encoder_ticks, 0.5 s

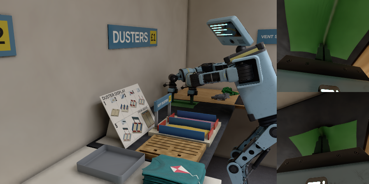R joints 106 9 -100 43 -88 75 -145, 655 -135 14, 1 1 -100, -3 -100 -1, 2. L joints 101 -12 -94 61 78 -82 74, 477 -132 14, 0 0 -100, -1 -100 0, 2. Torso joints 418. Base. Camera -52 1826 551, 46 -86 -21, -88 -47 -1
3259,2156,915,2534,1048,2905,402,2,3196,1909,975,2743,2934,1113,2888,2,418,0,0,2048

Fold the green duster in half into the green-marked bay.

3290,2176,922,2577,1054,2932,423,0,3222,1918,1000,2772,2946,1080,2901,0,418,0,0,2048
